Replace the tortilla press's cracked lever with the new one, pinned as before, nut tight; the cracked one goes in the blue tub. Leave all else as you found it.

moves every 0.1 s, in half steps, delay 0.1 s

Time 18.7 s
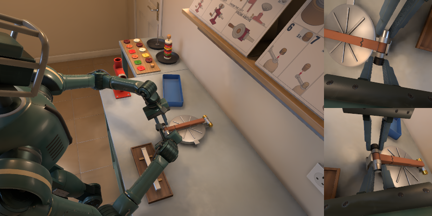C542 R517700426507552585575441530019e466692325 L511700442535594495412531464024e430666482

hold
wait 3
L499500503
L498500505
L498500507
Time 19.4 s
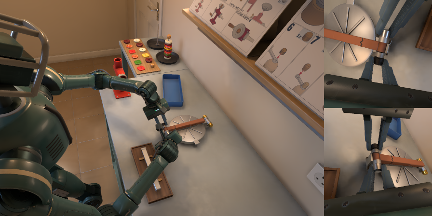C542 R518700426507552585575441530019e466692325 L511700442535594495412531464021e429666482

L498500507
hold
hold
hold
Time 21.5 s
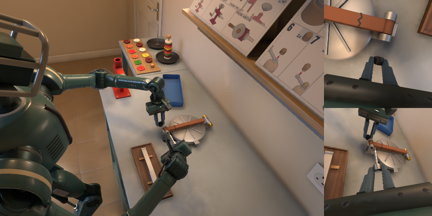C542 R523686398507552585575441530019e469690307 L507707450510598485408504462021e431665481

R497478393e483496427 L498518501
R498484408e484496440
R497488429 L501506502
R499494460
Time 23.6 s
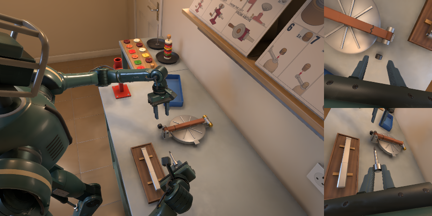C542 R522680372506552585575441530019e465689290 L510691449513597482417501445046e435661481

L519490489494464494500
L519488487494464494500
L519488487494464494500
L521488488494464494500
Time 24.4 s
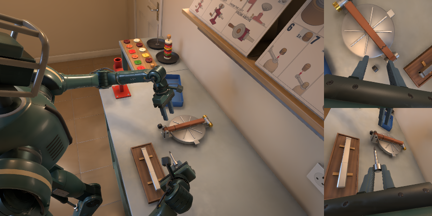C542 R522680372506552585575441530019e465689290 L518686444532594485456500410046e436663478

L521488488497464492500
L521490488499464492500
L520490491499464490500e511510483
L518488492499464490500
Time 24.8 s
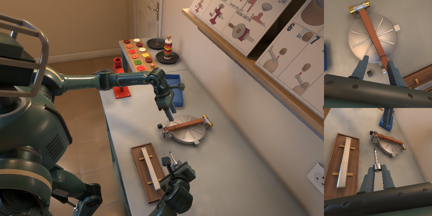C542 R522680372506552585575441530019e465689290 L522684442540591492478501402046e438663476

L518488492499464492500
L520488491501464491500
L518490492501464489500
L517494494499464490500
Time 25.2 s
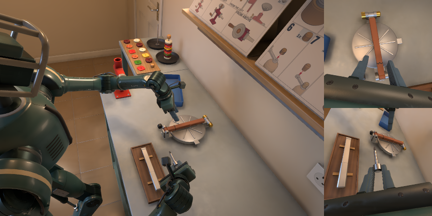C542 R522680372506552585575441530019e465689290 L526682440547588504505501400046e441665473

L515504495499464492500
L511512496501464491500e511502483
L506522500502470493500e504498494
L503526501502478493500e499502498
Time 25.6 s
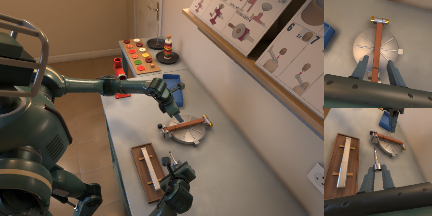C542 R522680372506552585575441530019e465689290 L529683439550585516531500405046e444666469

L501518502501488496500
hold
hold
L515526506501500502490
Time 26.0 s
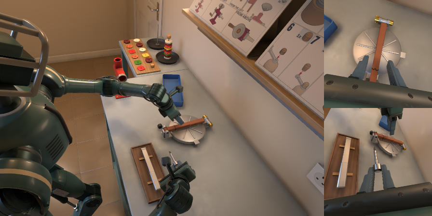C542 R522680372506552585575441530019e465689290 L529686440551584520538500408046e444666468

L529550511
L530552513
L525538511
L519530506
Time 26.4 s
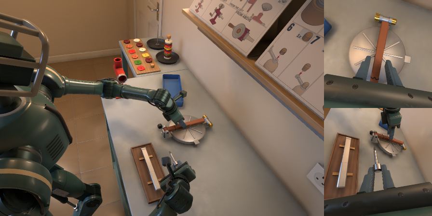C542 R522680372506552585575441530019e465689290 L534695442550584521538500408036e444668467

L514524504
L508514504
hold
hold
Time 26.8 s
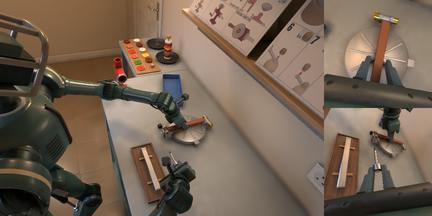C542 R522680372506552585575441530019e465689290 L537699443550584521538500408036e445669465

L500498500500500500464
L500500500
hold
hold
hold
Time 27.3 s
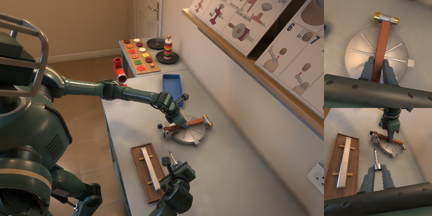C542 R522680372506552585575441530019e465689290 L537699443550584521538500408020e445669465

hold
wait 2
L498488501
L500476500
L502460499
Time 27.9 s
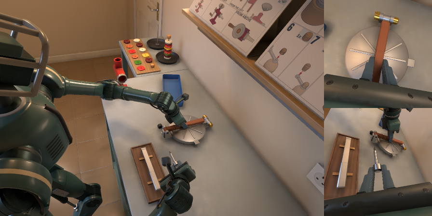C542 R522680372506552585575441530019e465689290 L537698443549584521538500408020e445668465

L500454500
L500446500
L500442500
L499456498
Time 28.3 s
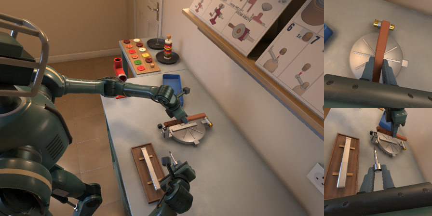C542 R522680372506552585575441530019e465689290 L537687443550584521538500408020e447663466

hold
hold
hold
L496494527502490499500
L494490557501482497500
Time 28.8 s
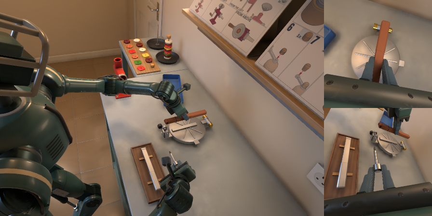C542 R522680372506552585575441530019e465689290 L537685443550584521538500408020e448663466

L490486588499474498500
L487486604500468500500
L487482610500464500500e485470537
L487482610502464499500
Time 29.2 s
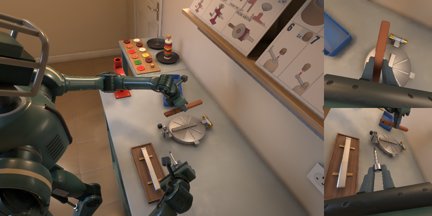C542 R522680372506552585575441530019e465689290 L534683462544584531557500418020e444659473

L488480612501464497500
L487482610499464498500
L487482608500466500500e492468520
L485482609502466499500e494464519
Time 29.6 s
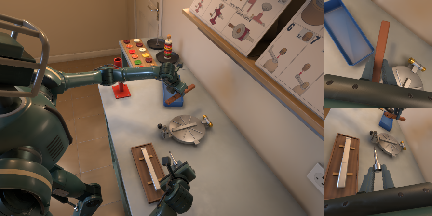C542 R522680372506552585575441530019e465689290 L532680486535584541577500436020e442653478

L485482609502464499500e501466510
L485482609502464499500
L486482606502466499500
L486482602502466499500e520454491
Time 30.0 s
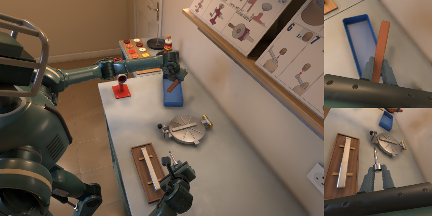C542 R522680372506552585575441530019e465689290 L529677506525584548589500455020e442648479

L488484587502470499500
L492484568502478499500
L497492535502488499500
L499494511
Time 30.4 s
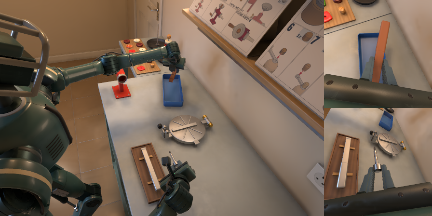C542 R522680372506552585575441530019e465689290 L526674526514584552597500475020e447639476

hold
hold
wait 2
L501496497
hold
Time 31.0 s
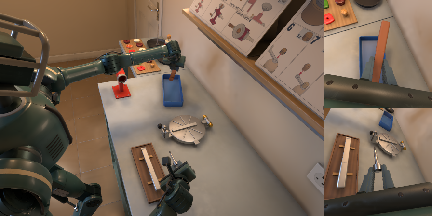C542 R522680372506552585575441530019e465689290 L526674527513584553597500477020e448639475

L501496497
hold
hold
L496524493
L494552487
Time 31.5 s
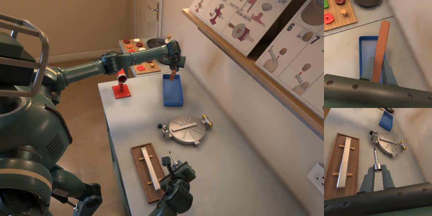C542 R522680372506552585575441530019e465689290 L526674527513584553597499477020e448640475

L490582484
L492594482
L491598486
L496588493
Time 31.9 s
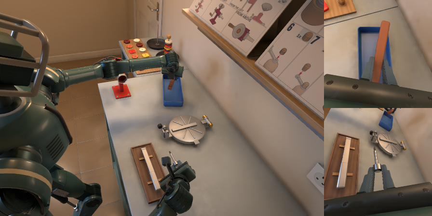C542 R522680372506552585575441530019e465689290 L524690524513584553597500477020e445648477

L499574496
L499556498
R499500498 L499534498
L500518500500500500510
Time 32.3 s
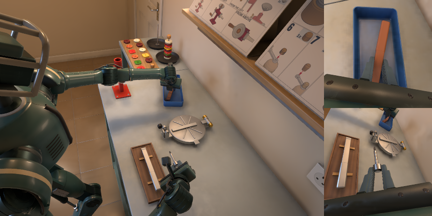C542 R522680372506552585575441530019e465689290 L524706523513584553597500477020e444655475

L500506500
hold
hold
hold
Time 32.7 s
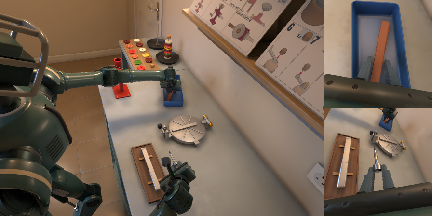C542 R522680372506552585575441530019e465689290 L524708523513584553597500477030e445655474

hold
L500476500
L500446500
L499414496
L496406489500502500516
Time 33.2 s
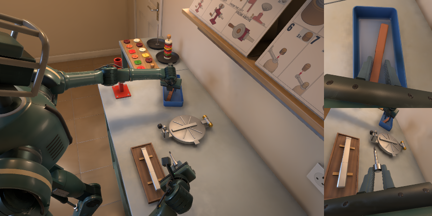C542 R522680372506552585575441530019e465689290 L524703523513584553597500477030e444653475

L494426477500512500500
L493458462500526500500
L491482450500534500500
L489494443500536500500
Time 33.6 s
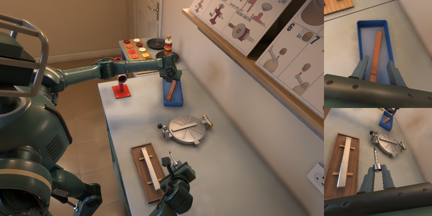C542 R522680372506552585575441530019e465689290 L523688518518584552595499468046e439650481

L488498441500538500500
L487500439500538500500
L489502438500538500500
L489502436498538501500
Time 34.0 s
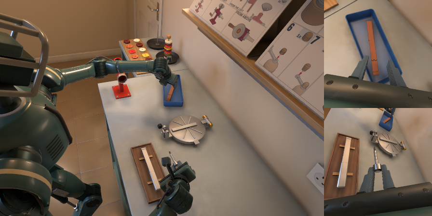C542 R522680372506552585575441530019e465689290 L520687505531583546582500443046e430652488

L487502437499538503500
L487500437500536500500
L489502436500536500500
L487500437498538501500
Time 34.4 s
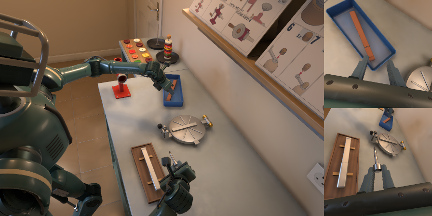C542 R522680372506552585575441530019e465689290 L517687490544583534561500421046e422654491

L486500435498538501500e481494511
L486500435500538500500
L486500435500538500500
L484502436500538500500
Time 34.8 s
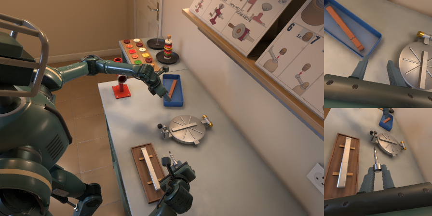C542 R522680372506552585575441530019e465689290 L515687476551583521537500407046e418653493

L484500436500538500500
L486500435500538500500
L484502436498536501500
L484502436498536501500
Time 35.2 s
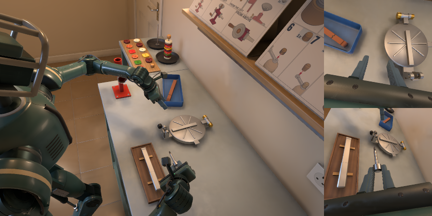C542 R522680372506552585575441530019e465689290 L512687464555583508514501401046e417653494

L484500436500538500500
L484500434500538500500
L482500434501538502500
L482500434500538500500
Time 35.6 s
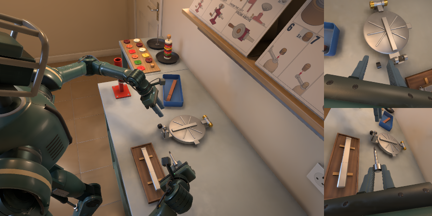C542 R522680372506552585575441530019e465689290 L508688449554584491483501401046e417654494

L484500434500538500500
L482500434500538500500
L482500436500538500500
L480500437498538501500
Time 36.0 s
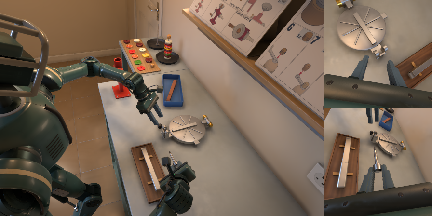C542 R522680372506552585575441530019e465689290 L504688435550584477456501410046e420655492

L480500435498538501500
L480500435500538500500
L480500435500536500500
L480500437500536500500e527498486
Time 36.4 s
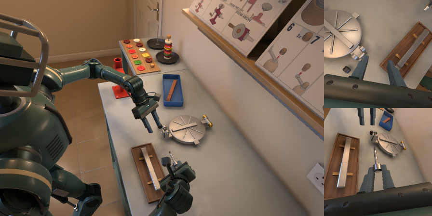C542 R522680372506552585575441530019e465689290 L501688423542584465436501423046e423657490

L480500437500538500500e530500483
L479500438500538500500
L479500438501536502500
L479500438501536502500
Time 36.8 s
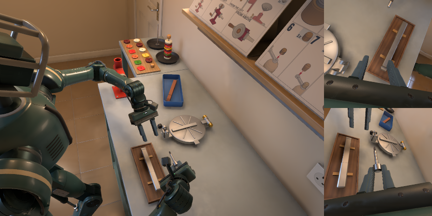C542 R522680372506552585575441530019e465689290 L497688409532584455418501443046e429657487

L482500447500532500500
L486500460500526500500
L493500479
L497500492500504500500
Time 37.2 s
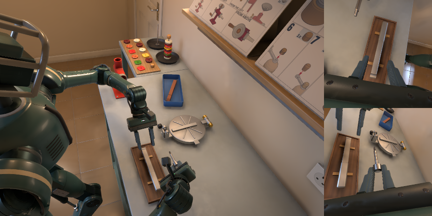C542 R522680372506552585575441530019e465689290 L493688398520584450407501464046e435658482

hold
hold
L507524485498498501490
L515550469
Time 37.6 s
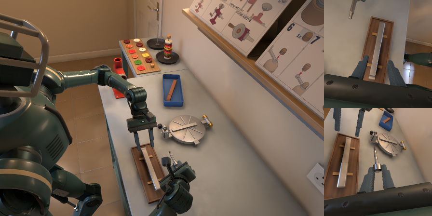C542 R522680372506552585575441530019e465689290 L492688397519584449406501466046e436658481

L519562462
L517556463
L513548470500498500500
L511538477
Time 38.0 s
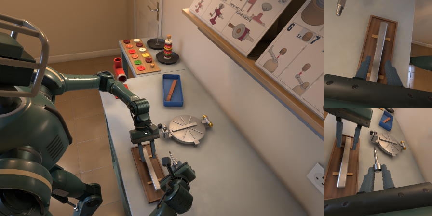C542 R522680372506552585575441530019e465689290 L496699390519584449406500465036e439664475

L507526483
L504520488
L502512493
hold
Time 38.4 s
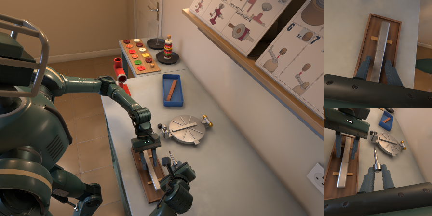C542 R522680372506552585575441530019e465689290 L498706386519584449407500464036e441668471

hold
L500500500501500497464
hold
L500500500500500500500
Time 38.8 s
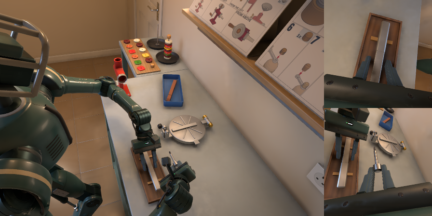C542 R522680372506552585575441530019e465689290 L498706386520584449407500464032e441668471

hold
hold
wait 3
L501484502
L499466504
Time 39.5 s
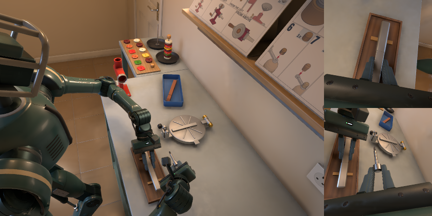C542 R522680372506552585575441530019e465689290 L498706386520584449407500465020e441668471

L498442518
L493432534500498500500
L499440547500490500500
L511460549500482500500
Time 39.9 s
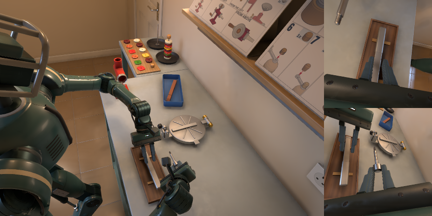C542 R522680372506552585575441530019e465689290 L497696389520584450407501464019e440663475

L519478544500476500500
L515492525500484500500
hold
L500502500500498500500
